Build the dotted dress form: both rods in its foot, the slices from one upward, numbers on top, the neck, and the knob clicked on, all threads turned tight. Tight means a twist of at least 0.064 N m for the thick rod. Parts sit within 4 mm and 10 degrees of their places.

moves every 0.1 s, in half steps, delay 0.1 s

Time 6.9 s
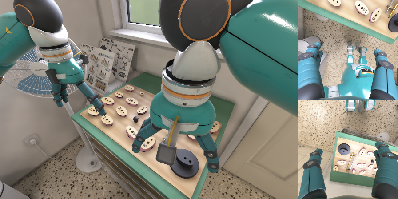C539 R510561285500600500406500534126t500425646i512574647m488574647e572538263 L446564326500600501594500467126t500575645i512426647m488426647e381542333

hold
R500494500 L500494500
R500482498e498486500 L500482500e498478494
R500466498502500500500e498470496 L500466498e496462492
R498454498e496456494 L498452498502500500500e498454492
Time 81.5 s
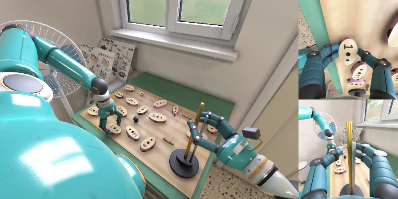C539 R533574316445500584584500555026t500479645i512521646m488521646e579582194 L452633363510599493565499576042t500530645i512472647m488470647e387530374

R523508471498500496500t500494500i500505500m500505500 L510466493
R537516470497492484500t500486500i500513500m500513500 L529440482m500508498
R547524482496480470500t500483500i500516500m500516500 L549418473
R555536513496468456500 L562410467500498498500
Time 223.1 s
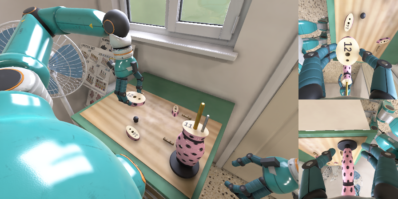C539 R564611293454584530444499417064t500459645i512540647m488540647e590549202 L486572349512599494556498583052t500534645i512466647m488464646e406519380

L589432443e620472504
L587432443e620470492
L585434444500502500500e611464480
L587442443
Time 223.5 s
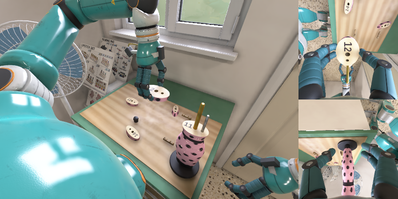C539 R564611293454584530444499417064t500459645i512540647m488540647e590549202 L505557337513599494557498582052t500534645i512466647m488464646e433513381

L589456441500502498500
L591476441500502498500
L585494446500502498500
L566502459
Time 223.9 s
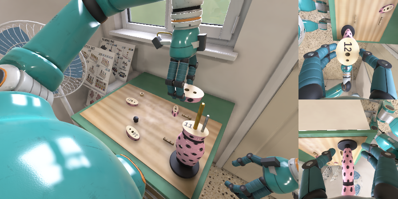C539 R564611293454584530444499417064t500459645i512540647m488540647e590549202 L525549324513599493559498581052t500534645i512466647m488464646e457507373

L541504474
L519504487
hold
hold
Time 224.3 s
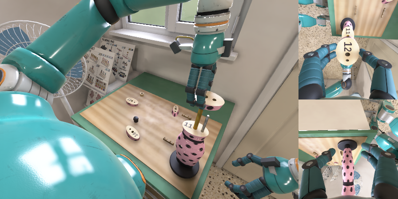C539 R564611293454584530444499417064t500459645i512540647m488540647e591549202 L533549319513599493559498581052t500534645i512466647m488464646e468507367

hold
L500502502
L500506502
L500512502
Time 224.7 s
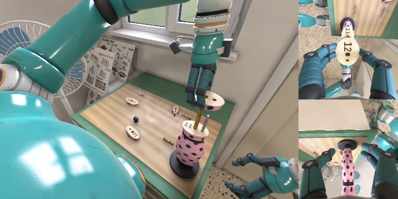C539 R564611293454583530444499417064t500459645i512540647m488540647e590549202 L533550319514599493559497581052t500534645i512466647m488464646e468507368

L500518502500500502500
L500528502
L500536500
L500536500
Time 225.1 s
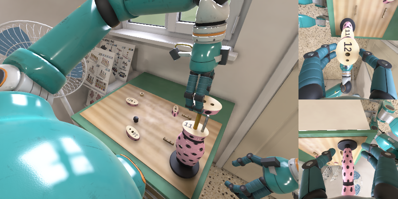C539 R564611293454584530444499417064t500459645i512540647m488540647e590549202 L533556319513599493559498581052t500534645i512466647m488464646e468510369

L500536500
L500544500500500498500e498516508
L500554500498500496500e495520512
L498566502494500492500
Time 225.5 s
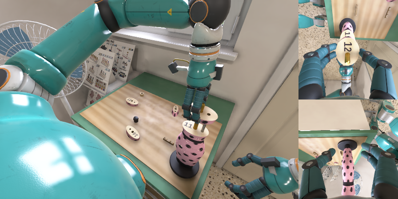C539 R564611293454583530444499417064t500459645i512540647m488540647e591549202 L533564319513599493559497581052t500534645i512466647m488464646e468513370

L498568502491500488500t500493499i500506499m500506499
L496552502493500490500t500498500i500502500m500502500
L498524500t500501500i500499500m500499500
L500508500t500502500i500498500m500498500
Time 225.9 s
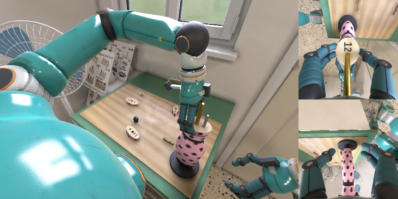C539 R564611293454584530444499417064t500459645i512540647m488540647e590549202 L533576320520597489559497581053t500535646i512466647m488463646e465520374

Lt500503500i500496500m500497500
Lt500504500i500495500m500496500
Lt500506500i500495500m500496500
Li500496500m500498500
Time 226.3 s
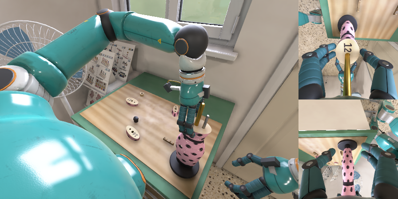C539 R564611293454584530444499417064t500459645i512540647m488540647e590549202 L533577320520597489559497581062t500540646i512461647m488459646e465521375

hold
L498500502
L487500511
L471500521t500501500i500499500m500499500
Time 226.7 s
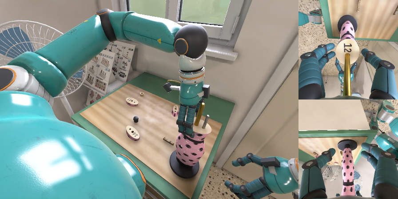C539 R564611293454583530444499417064t500459645i512540647m488540647e590549202 L532577321520597489559497581066t500542646i512459647m488459646e464521375

L448502543
L431508566500500502500t500501500i500499500
L430526580502500504500m500499500
L436542587502500506500
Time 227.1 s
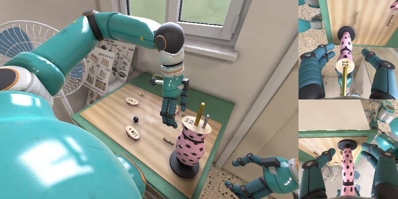C539 R564611293454583530444499417064t500459645i512540647m488540647e590549202 L518579334519598490558497581068t500543646i512458647m488458646e446523382

L443552591502500508500e419520516
L447556595504500508500e419516512
L449558595504500506500e428518506
L447560595504500506500
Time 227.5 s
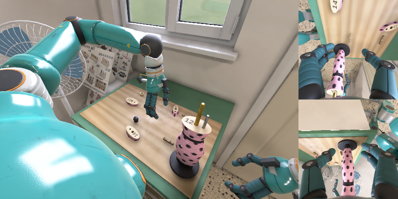C539 R564611293454583530444499417064t500459645i512540647m488540647e590549201 L507590351515599492559498581068t500543646i512458647m488458646e433526385

L447558593504502506500
L447558593504502508500
L447558595506500506500
L447560595506500506500
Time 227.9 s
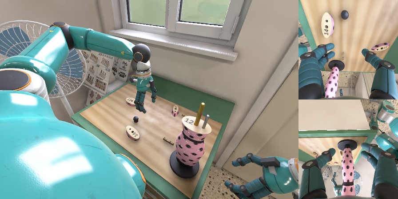C539 R564611293454583530444499417064t500459645i512540647m488540647e590549202 L495603372509599494560499580068t500543646i512458647m488458646e419531385

L447558595504500506500
L449556595504500506500e480510497
L447558595504500506500
L449554593506500506500
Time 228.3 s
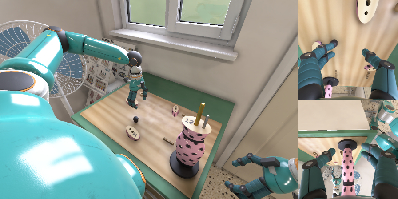C539 R564611293454584530444499417064t500459645i512540647m488540647e590549202 L483616393505600497560499580068t500543646i512458647m488458646e411534384

L447552591506500506500
L452544585504500506500
L463532566
L478518541502500502500
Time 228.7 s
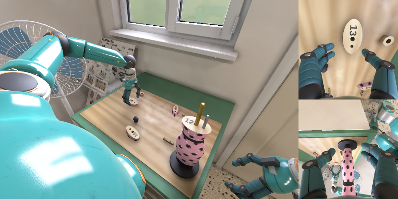C539 R564611293454584530444499417064t500459645i512540647m488540647e590549202 L472626412501600499560500580068t500543646i512458647m488458646e409538384

L491508518
hold
L500500500
hold
L500500500
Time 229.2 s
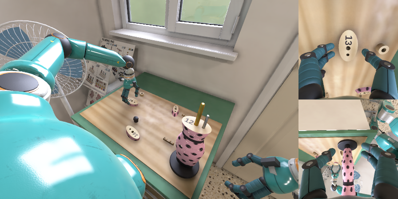C539 R564611293454584530444499417064t500459645i512540647m488540647e590549202 L470628416500600500560500580068t500543646i512458647m488458646e410540384

L500508500502500500500
L500518500t500496500i500504500m500504500
L500524500i500503500m500503500
L500522500t500497500i500503500m500503500
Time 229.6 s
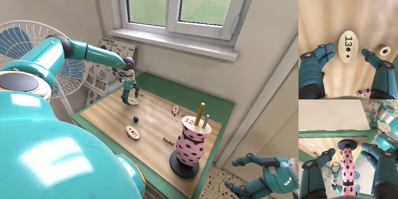C539 R564611293454584530444499417064t500459645i512540647m488540647e590549202 L470630416500600501560499580065t500541646i512459647m488459646e410541384

L498512500t500496500i500503500m500503500
Lt500499500i500501500m500501500
L500500500
Lt500496500i500504500m500504500
Lt500495500i500505500m500505500
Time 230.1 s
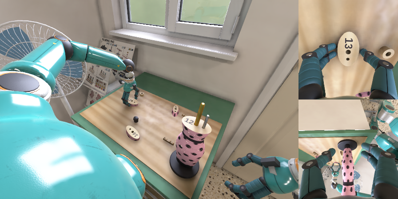C539 R564611293454584530444499417064t500459645i512540647m488540647e590549202 L470633416500600501560499580058t500538646i512462647m488462646e411542384

Lt500495500i500505500m500505500
Lt500495500i500505500m500505500
Lt500499500i500501500m500501500
Lt500495499i500503500m500503500
Lt500490498i500507499m500507499
Lt500487497i500510498m500509498
Lm500509498
Lt500487497i500511498m500510498
Li500510498
hold
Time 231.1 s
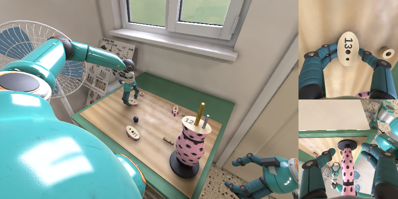C539 R564611293454584530444499417064t500459645i512540647m488540647e590549202 L470633416500600501560499580049t500533645i512467647m488467646e411542384

hold
L502486496
L507470490
L519448473502498500500
L530432454e496462496
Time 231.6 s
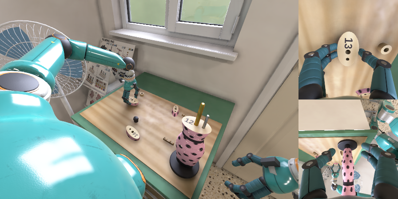C539 R564611293454584530444499417064t500459645i512540647m488540647e590549202 L471628414500600501560499580049t500533645i512467647m488467646e410541384

L541424438
L548424425
L550426421
L552424421
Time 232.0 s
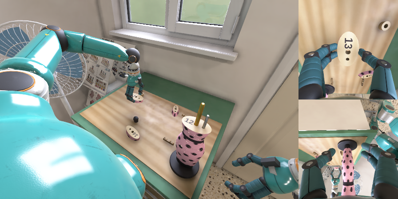C539 R564611293454583530444499417064t500459645i512540647m488540647e590549202 L482610398500600502559498581049t500533645i512467647m488467646e411532384

L552424421
L550424421498498500500
L550424421
L550424423e550470501
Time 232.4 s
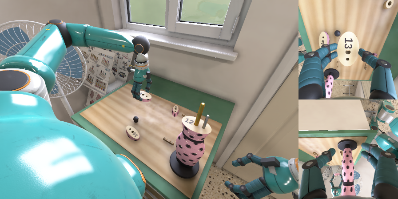C539 R564611293454584530444499417064t500459645i512540647m488540647e590549202 L492595383501600502558498581049t500533645i512467647m488467646e416529384

L552422421e560466499
L552422419500500500500e564470497
L552424421e570468492
Re500498500 L552424421e571464486
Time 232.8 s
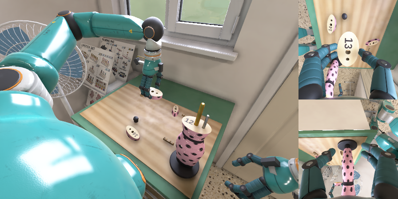C539 R564611293454584530444499417064t500459645i512540647m488540647e590549202 L503578365501600502558498581049t500533645i512467647m488467646e429522384

L552424421e571464482
L550426421500498498500e573460474
L550422423500498498500
L550426423
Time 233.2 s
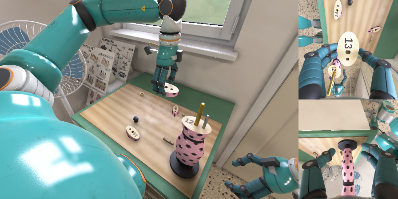C539 R564611293454584530444499417064t500459645i512540647m488540647e591549202 L516559346502600502558497582049t500533645i512467647m488467646e449512378

L552436419
L554452415
L556476415
L554494419
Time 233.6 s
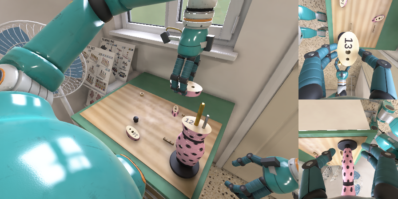C539 R564611293454584530444499417064t500459645i512540647m488540647e591549202 L526549330502600502558498582049t500533645i512467647m488467646e462506370

L541504440500498498500
L524504461
L511504481
hold
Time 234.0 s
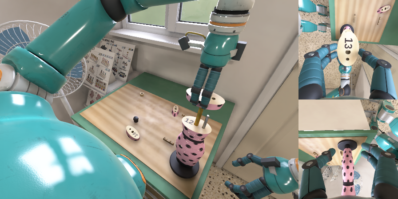C539 R564611293454584530444499417064t500459645i512540647m488540647e591549202 L534549318502600502557497582049t500533645i512467647m488467646e475504361

hold
hold
L498502502500502500500
L498506502
L500510500500502502500
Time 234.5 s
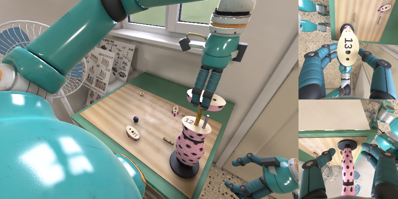C539 R564611293454583530444499417064t500459645i512540647m488540647e591549202 L534550318502600502558497582049t500533645i512467647m488467646e475504361

L500516500
L500526500
L500534500
L500536500
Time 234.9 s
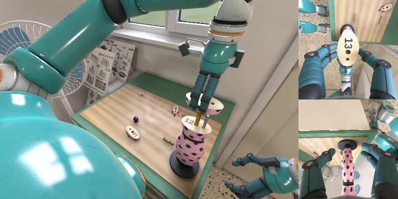C539 R564611293454584530444499417064t500459645i512540647m488540647e591549202 L534553318501600502558498581049t500533645i512467647m488467646e475506362

L498536500
L500540500
L500546500
L500550500e502516506
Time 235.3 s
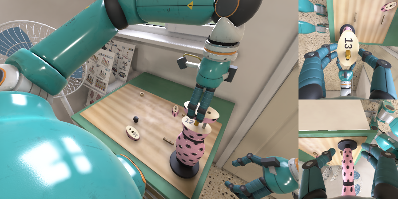C539 R564611293454584530444499417064t500459645i512540647m488540647e591549202 L534562318502600502558497581049t500533645i512467647m488467646e476510363

L500548500t500490498i500508499m500508499
L500532500t500497500i500503500m500503500
L500518500t500501500i500499500m500499500
Lt500502500i500498500m500498500
